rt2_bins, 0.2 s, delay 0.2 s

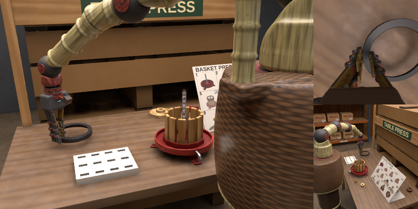R 625 551 49, 0 1 -100, 60 -80 -1, 15. Base. Camera -479 544 526, 89 -33 -32, -35 -94 -2

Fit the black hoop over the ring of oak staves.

0 127 127 137 128 128 128 254 128 128 128
